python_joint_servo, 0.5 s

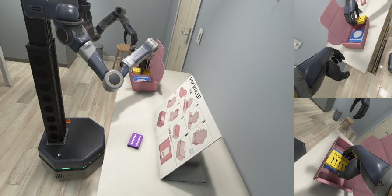R joints 31 57 -59 87 79 -88 -45, 477 -59 123, -1 0 -100, 4 100 0, 50, tips 15 15 124, 21 80 125, 4 80 125, -13 79 122, -28 76 110. L joints 69 52 -52 112 75 -99 -21, 419 266 182, 0 0 -100, -71 71 0, 44, tips 15 -17 125, 21 -76 126, 4 -76 125, -13 -77 121, -27 -79 110. Torso joints 553. Base. Camera 249 -1131 660, 22 80 -56, 97 -17 15
right.servo_j([0.546, 0.995, -1.034, 1.510, 1.385, -1.531, -0.780])
right.gripper.move(0.050)
right.move_thumb(0.015, 0.015, 0.124)
right.move_index(0.021, 0.080, 0.125)
right.move_middle(0.004, 0.080, 0.125)
right.move_ring(-0.013, 0.079, 0.122)
right.move_little(-0.028, 0.076, 0.110)
left.servo_j([1.213, 0.909, -0.908, 1.949, 1.308, -1.725, -0.373])
left.gripper.move(0.044)
left.move_thumb(0.015, -0.017, 0.125)
left.move_index(0.021, -0.076, 0.126)
left.move_middle(0.004, -0.076, 0.125)
left.move_ring(-0.013, -0.077, 0.121)
left.move_little(-0.027, -0.079, 0.110)
torso.move(0.553)
base.move(0.000, 0.000, 0.000)

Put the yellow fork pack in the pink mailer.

right.servo_j([0.481, 0.907, -1.093, 1.303, 1.341, -1.402, -1.006])
right.gripper.move(0.035)
right.move_thumb(0.015, 0.037, 0.120)
right.move_index(0.021, 0.068, 0.123)
right.move_middle(0.004, 0.072, 0.124)
right.move_ring(-0.012, 0.076, 0.121)
right.move_little(-0.027, 0.076, 0.110)
left.servo_j([1.215, 0.907, -0.909, 1.950, 1.308, -1.725, -0.375])
left.move_thumb(0.015, -0.017, 0.124)
left.move_index(0.020, -0.076, 0.125)
left.move_ring(-0.013, -0.076, 0.121)
